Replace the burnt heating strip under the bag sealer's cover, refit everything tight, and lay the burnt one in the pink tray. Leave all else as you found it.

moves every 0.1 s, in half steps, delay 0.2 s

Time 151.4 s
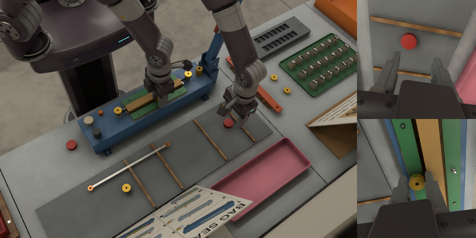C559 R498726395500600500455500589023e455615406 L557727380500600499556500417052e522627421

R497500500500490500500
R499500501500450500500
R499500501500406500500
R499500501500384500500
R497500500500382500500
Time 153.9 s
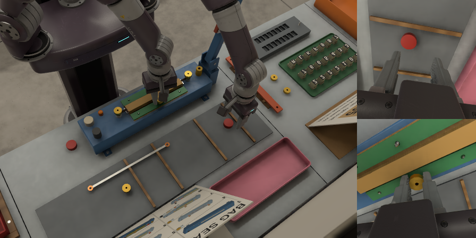C559 R498726395500600500586500551022e454615406 L557727380500600500556500417052e522627421

R497494500500430500500
R497494500500474500500
hold
hold
R497498500
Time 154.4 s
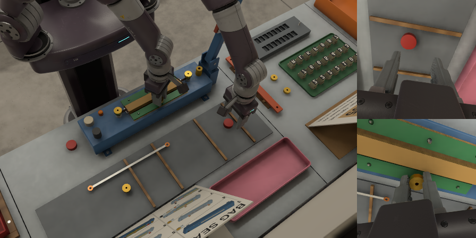C559 R498726395501600500547500588022e454615406 L557727380500600499556500417052e522627421

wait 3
R497498500500550500511
R497496500500600500500
R497496500500618500500
R497500500500618500500
R497500500500620500500
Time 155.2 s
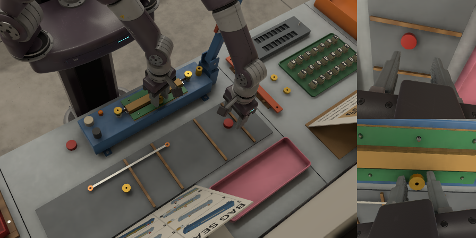C559 R498726395500600500582500557033e454615406 L557727379500600500556500417052e522627421

R499500501500620500500
R497500503499618501500
R496500502499610501466
R497500500500570500500
hold
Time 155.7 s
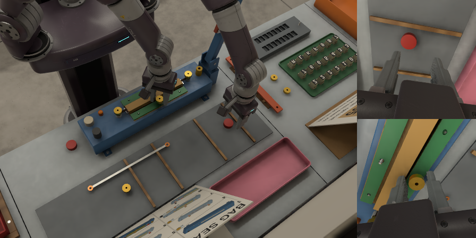C559 R498726396500600500588500453028e455615406 L557727379500600500556500417052e522627421

R497500500500504500500
R497500500500492500500
R497500500500450500500
R497500500500406500500
R497500500500384500500
